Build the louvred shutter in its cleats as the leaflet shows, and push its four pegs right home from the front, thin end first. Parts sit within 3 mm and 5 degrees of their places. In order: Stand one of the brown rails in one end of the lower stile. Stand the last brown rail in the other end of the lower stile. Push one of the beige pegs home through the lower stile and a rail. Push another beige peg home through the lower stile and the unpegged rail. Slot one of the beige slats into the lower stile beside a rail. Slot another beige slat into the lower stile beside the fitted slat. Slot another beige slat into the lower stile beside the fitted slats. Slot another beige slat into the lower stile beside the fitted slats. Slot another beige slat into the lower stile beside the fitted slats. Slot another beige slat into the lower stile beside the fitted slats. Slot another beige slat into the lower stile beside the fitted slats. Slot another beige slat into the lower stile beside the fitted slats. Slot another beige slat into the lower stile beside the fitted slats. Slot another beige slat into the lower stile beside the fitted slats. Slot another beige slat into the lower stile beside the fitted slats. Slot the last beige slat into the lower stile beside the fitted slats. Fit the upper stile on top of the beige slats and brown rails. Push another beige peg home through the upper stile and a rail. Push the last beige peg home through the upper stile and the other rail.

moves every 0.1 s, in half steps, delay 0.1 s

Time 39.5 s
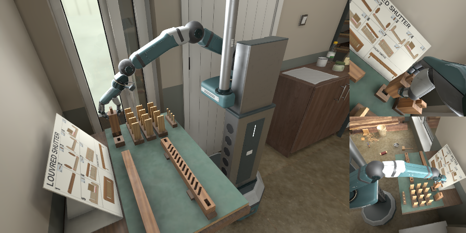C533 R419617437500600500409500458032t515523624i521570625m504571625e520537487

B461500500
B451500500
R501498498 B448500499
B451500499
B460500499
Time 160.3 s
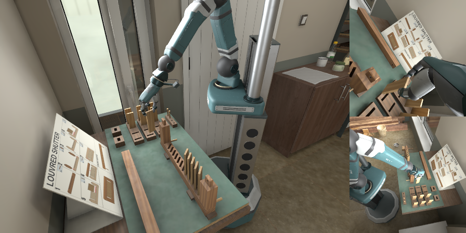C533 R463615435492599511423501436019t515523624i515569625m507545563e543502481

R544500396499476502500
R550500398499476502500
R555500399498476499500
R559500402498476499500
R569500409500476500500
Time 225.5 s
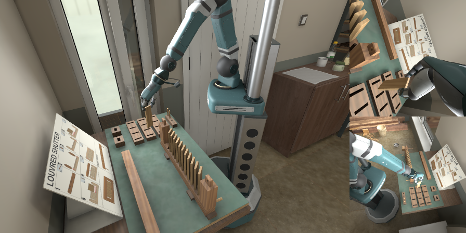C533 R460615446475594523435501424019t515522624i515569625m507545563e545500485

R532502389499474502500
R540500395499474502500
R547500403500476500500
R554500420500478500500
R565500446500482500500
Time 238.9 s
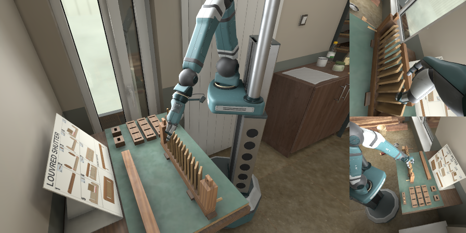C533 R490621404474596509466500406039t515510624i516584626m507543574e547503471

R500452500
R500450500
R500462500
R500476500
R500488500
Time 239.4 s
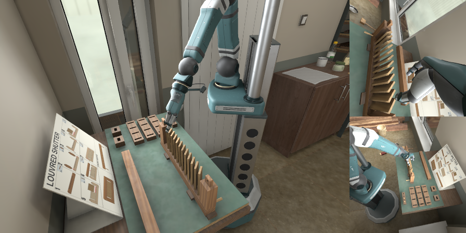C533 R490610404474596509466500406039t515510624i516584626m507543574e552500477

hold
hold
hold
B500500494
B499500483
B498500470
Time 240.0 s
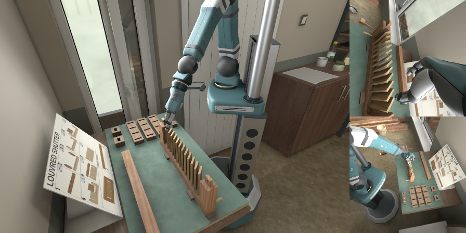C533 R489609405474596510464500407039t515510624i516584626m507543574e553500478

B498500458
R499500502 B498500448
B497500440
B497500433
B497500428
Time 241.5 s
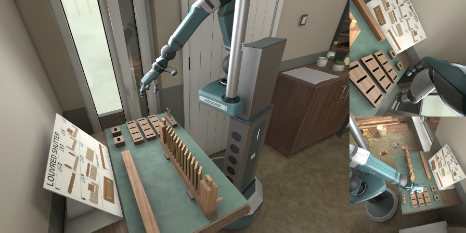C533 R459609479486596524414500449039t515510624i516584626m507543574e555500496

R501500498 B498500493
B493500500
R501498498 B482500502
B470500502
B459500502
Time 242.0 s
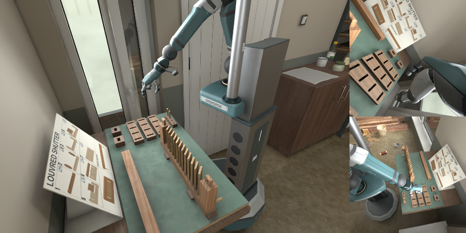C533 R462609478487596524413500451039t515510624i516584626m507543574e557500494

B450500502
R500500500 B443500502
B438500503
B436500503
B436500504
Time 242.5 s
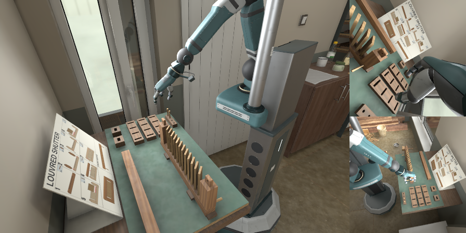C533 R481609453487596524413500450039t515510624i516584626m507543574e575500473

B439500504
B445500503
B452500502
B461500502
B471500502
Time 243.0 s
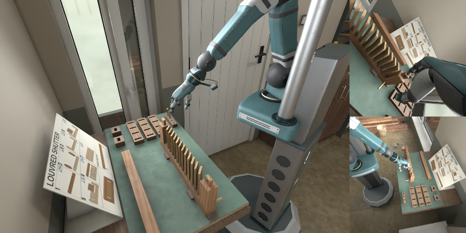C533 R499609430486596524414500449039t515510624i516584626m507543574e595500448

B483500501
hold
hold
hold
hold
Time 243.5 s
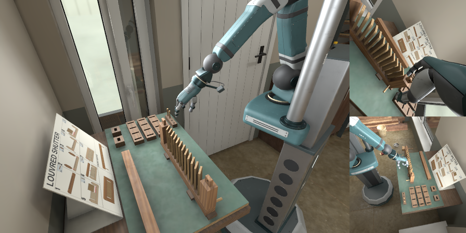C533 R504609424486596523414500449039t515510624i516584626m507543574e600500442

hold
Rt500498500i500503500m500500502
Rt500492501i501509501m499502517
Rt500485501i504516500m498521540
Rt500482499i505516499m498544545
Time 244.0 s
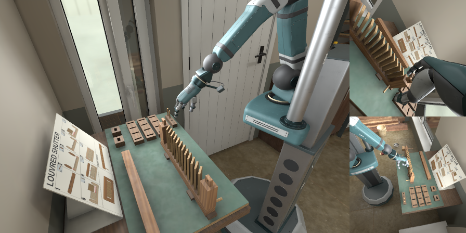C533 R505609424486596523414500449048t515505625i516591626m506543585e600500442

Rt500486498i504512498m499554532
Rm500537513
Rm500522501
Rm500511499
Rt500503501i500497501m500499499
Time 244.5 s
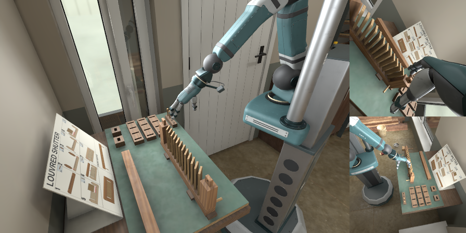C533 R505609424486596523414500449096t515488623i521605625m504601626e600500442

R496500495500500500500t500515502i500488501m500489500
R491500488498500499500t500516501
R481502476497500498500i501490499m500488500
R471504461494500498500t500508499i501491499m500495500
R457504446492500497500i500496500m500495500
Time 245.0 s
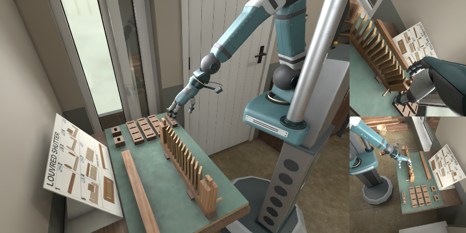C533 R501610420487597522414500449071t515504624i521591625m504589625e598501441

R447506434492500497500m500499500
R441506422490502497500t500507500i500498500m500497499
R437506414488504496500t500502500i500499500m500499500
R435506413488504496500t500499500i500498500m500498500
R435508413488504496500
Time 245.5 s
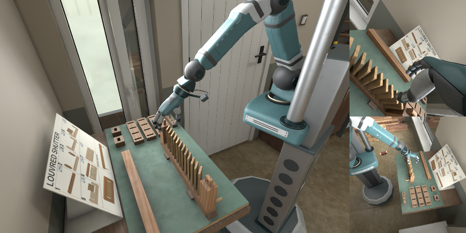C533 R486611400492599513413500451061t515511624i521586625m504586625e583507434

R435508413489504495500t500498500
R435508413489506495500
R437514414488506496500
R436524418490506497500
R441546429492506497500
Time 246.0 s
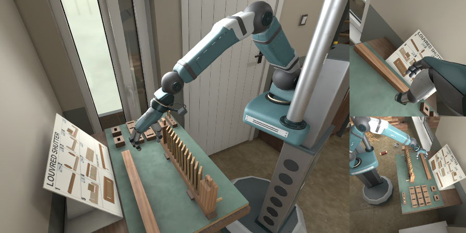C533 R468615377498600504411500455062t515508624i521585625m504585625e567520423

R448568442492504497500
R461582459
R472588477496502502500
R483580490
R489564495499500502500
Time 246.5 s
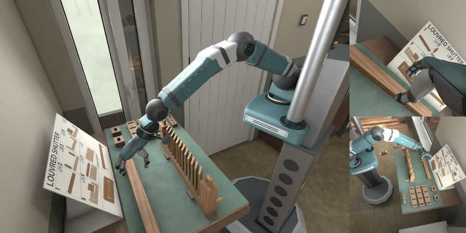C533 R457635365501600500409501458062t515508624i521585625m504585625e554541414

R492544497
R494528498
R497512500
hold
R502500501
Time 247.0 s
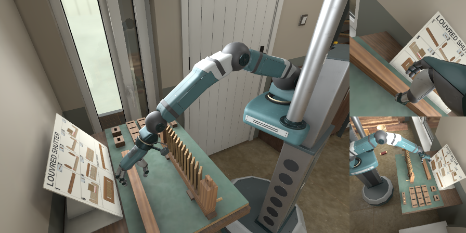C533 R455643364500600500409500458062t515508624i521585625m504585625e550548413

hold
hold
R500506500
R500514500
R500522500
R498526499
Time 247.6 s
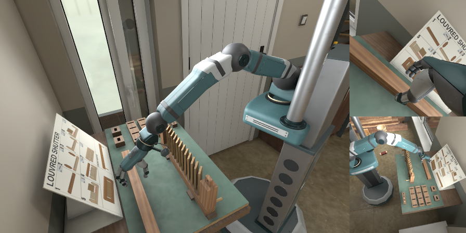C533 R455645364500600500409500458062t515508624i521585625m504585625e550549412

R498528499
R500530500
R502526501
R502520501
R500512500
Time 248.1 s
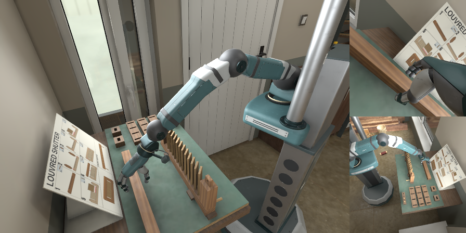C533 R455652364500600500409500458062t515508624i521585625m504585625e548554412

hold
hold
Rt500504500i500497500m500496500
Rt500513500i500488500m500488500
Rm500488500
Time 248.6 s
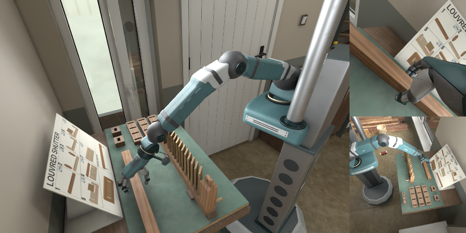C533 R455654364500600500409500458058t515510624i521584625m504583625e548555411

Rt500511500i500488500m500488500
Rt500510500i500488500m500489500
Rt500509500i500494500m500495500
Rt500502499i500497499m500498499
Rt502519495i499488496m500494497
Rt503534488i499477492m500488495
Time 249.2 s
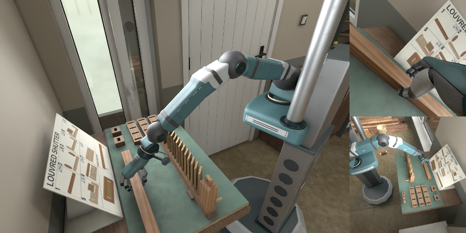C533 R455654364500600500409500458034t515521625i521571626m504571626e548555411

Rt504539484i499473490m500485494
hold
R500492503t504540483i499471489m501483494
R500484503
R499472502
R500462500
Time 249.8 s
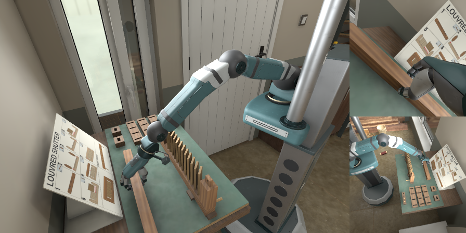C533 R455653364500600500409500458031t515523624i517570625m504569625e548554412

R500450500t503539484i503472490m500485495
R500440500t502538485i503473491m500486495
R500426500t502536486i503474491m500487495
R502412501t502535487i501476492
R502398501t501533488i500477492m501488495
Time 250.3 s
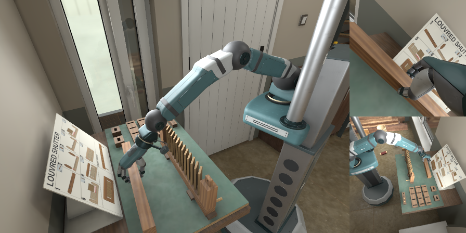C533 R455639364500600500409500458031t516523624i520569625m504569625e551546413

R503392502t501531489i499479493m501488496
R514396508
R531404515t502530490i499480494
R552424524t503533489i498478493
R571448532
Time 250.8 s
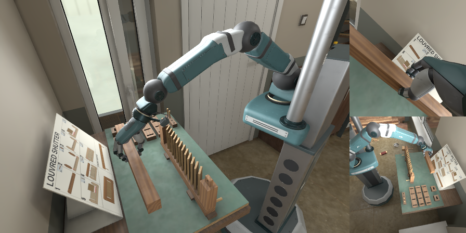C533 R458613366500600500409500458032t514522624i522569625m505570626e559531417

R582472538t503534488m500487495
R583488539
R583498539
R583500539
R583498539
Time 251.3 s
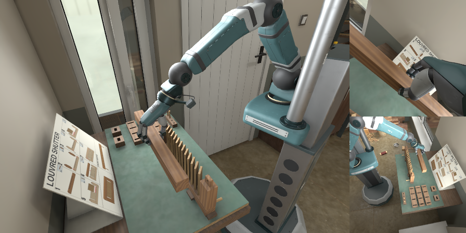C533 R479606375499600500409499458032t514522624i520569626m504569626e576513425

R582498538
R568504533
R554508525
R531514515t504535487i500477492m500487495
R514516508
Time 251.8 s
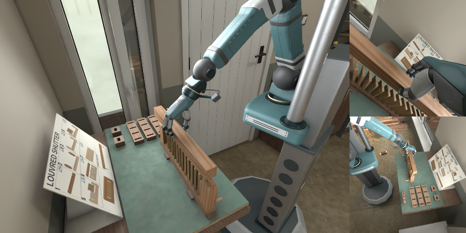C533 R499607385499600500409499458032t514522624i520569626m504569626e590505431

R503510502
R500502500
hold
hold
hold
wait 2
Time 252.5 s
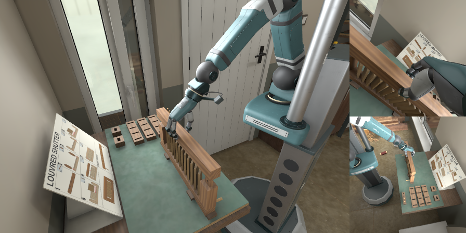C533 R500609385500600500409500458032t514522624i522569626m504569625e590505431

hold
R500500500500502500500
R500502500498502499500
R500504500498502499500
R500506503498502499500
R500506503
R500506500t505535487
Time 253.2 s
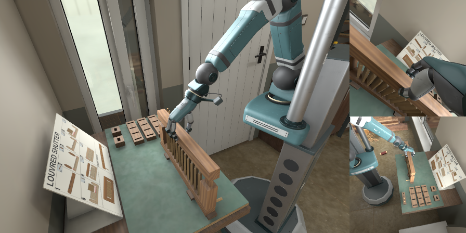C533 R500611385501600499409500459032t515522624i522569626m504569625e589505431

R500508500
R502508501
R502508501
R502506501
R500506500
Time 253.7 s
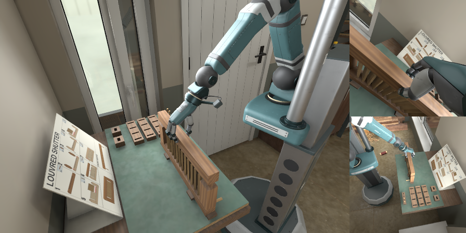C533 R500613385501600499409500459032t515522624i522569626m504569625e587506430

R500506500
R502506501
R502506501
R500508503
R499508502
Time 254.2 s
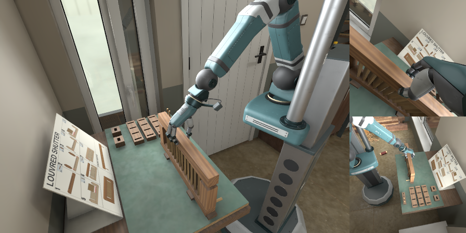C533 R500616385501600499409500459032t515522624i522569626m504569625e586506429

R500508500
R502506501
R502504501
R502504501
R500504500
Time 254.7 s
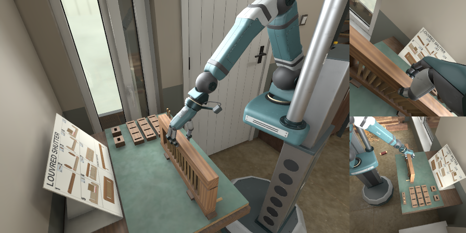C533 R500618385501600499409500459032t515522624i522569626m504569625e585507429

R499502502
hold
hold
R500498500
hold
hold
Rt505536487
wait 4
R500500500t504529491i499481494m500489497
Rt502512498i499493498m500496499
Rt500499500i500501500m500501500
Rt500497500i500503500m500503500
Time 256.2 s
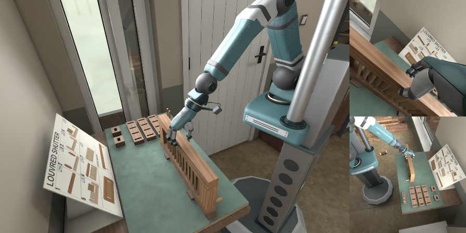C533 R500619385501600499409500459033t515521625i521569626m504570626e584508428

Rt500496500i500505500m500505500
Rt500488499i500514499m500514499
Rt500490500i500511500m500510500
Rt500494500
Rt500499500i500501500
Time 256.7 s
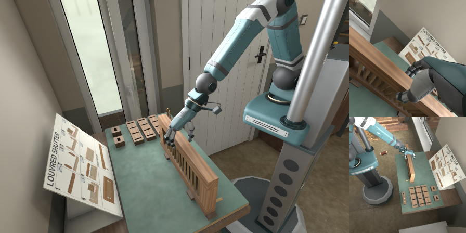C533 R500619385501600499409500459057t515510624i522582625m504582625e584508428

Rt500502500
hold
R502496501
R502490501
R500478503
R499466502
R496460509500500500500
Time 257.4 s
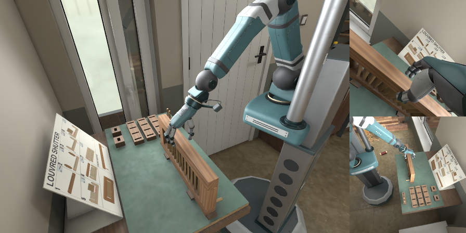C533 R500616385501600499409500460056t515511624i522582625m504582626e586507429

R493458520502502501500
R488464526504502501500
R488472526504500501500
R490482520
R494490515502500501500
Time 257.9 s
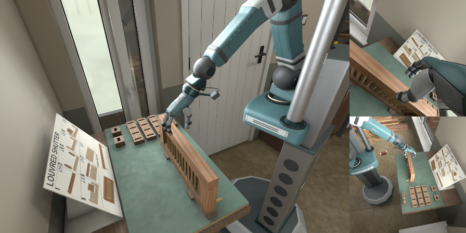C533 R498606391500600501408500460056t515511624i522582625m504582626e590504433

R496494509
hold
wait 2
Rt500498501i499503501m500496499
Rt500491501i497510501m500480490
Rt500483500i495517500m501466471
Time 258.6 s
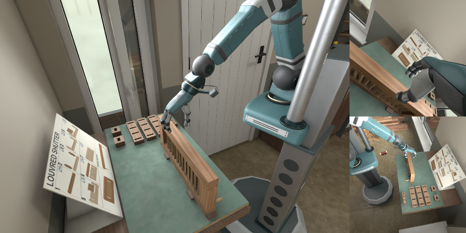C533 R497605392500600502408500460056t515511625i521583626m504582625e591504433

Rt500480498i495519498m502468456
Rm502482465
hold
Rm500498493
Rm500500495
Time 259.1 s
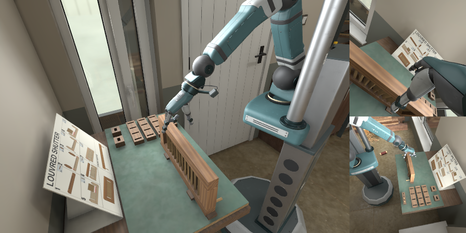C533 R497605392500600502408500460070t515489623i516605624m506543580e591504433

Rt500506501i499495501
R501500506502500501500t501515501i500483499
R501500513t501514500i500484498
R499500529504498505500t500511495i500487491
R498500543506496509500t500510490i501488484
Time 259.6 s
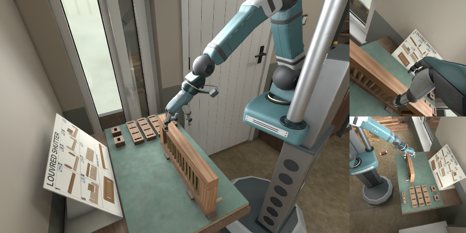C533 R497605393499600503408500460050t516501624i515590624m506543575e591504434

R499502562509496512500t500511483i501489486
R499502579512496514500t500510487i501490492
R497502592515496516500t501511492i501490498
R497502599517496517500t501510497i501489500
R496502604520498517500t502512499i501495500
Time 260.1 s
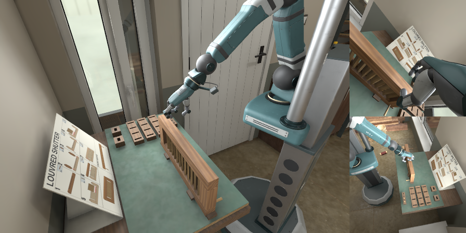C533 R496606411487598512410493456025t516518608i517572608m506543575e595502439

R496504606521498518500t500505499
R496508606523498517500t500503498i501494497m500500498
R495514605525498516500t500499500i500498500m500500499
R494524602527498515500t500501500
R495534601528498516500t500502500i500497500
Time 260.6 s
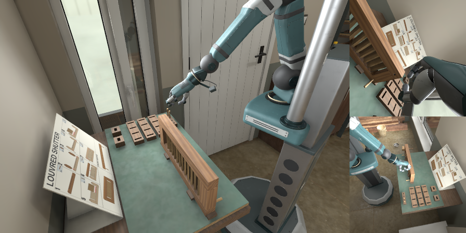C533 R495607439471591530413488452011t517527606i518563606m506543573e597501444

R493544597529498514500t501510496i502490495m500500498
R492556591531498513500t500501500i500501500m500500501
R491566583531496513500
R493576577532496511500
R490578574530496510500
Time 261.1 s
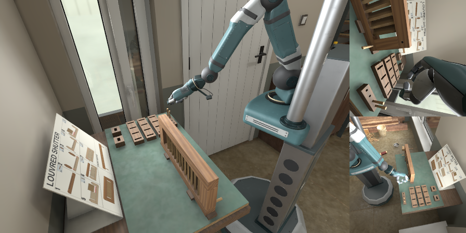C533 R492620463459576551416491447007t517531605i518562607m506543574e584506449

R485576574528498509500
R478560571524500505500
R467542565518502503500
R468534551512504501500
R474534535
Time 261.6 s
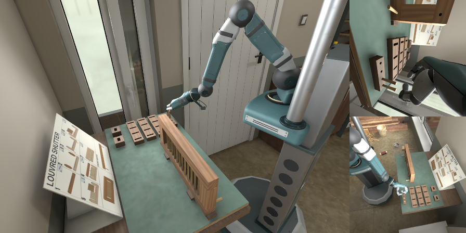C533 R487636483455559567417499445010t517529606i518565607m506543574e564520459

R486534519
R495534506
R499528502
R500522500500500500500
hold
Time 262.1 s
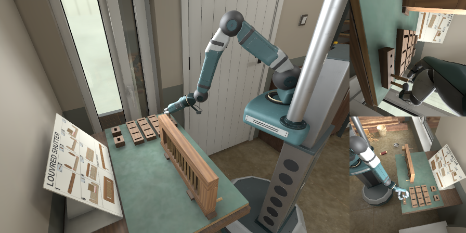C533 R483645488456558569416500446010t517529606i518565607m506543574e557528462

hold
R500500500
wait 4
R500500500
Rt500504500i500495500
hold
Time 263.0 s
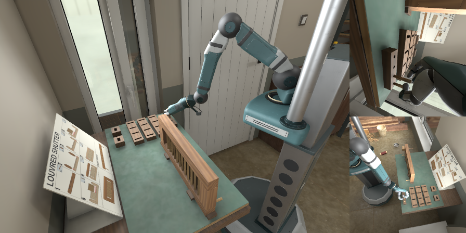C533 R483647488456558569416500446010t517529606i518565607m506543574e556529462

Rt500504500
Ri500495500
Rt500502500
R500500500t500502500i500495500
Rt500503500i500495500
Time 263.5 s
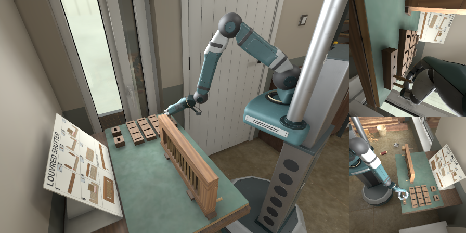C533 R483647488456558569416500446001t517534606i518557608m506543574e556529462

Rt500499500i500499500
Rt501501499i501498498m500500499
Rt501503498i501496497m500500497
Rt501505497i501496497
R500492500t501505498i501495498m500500497
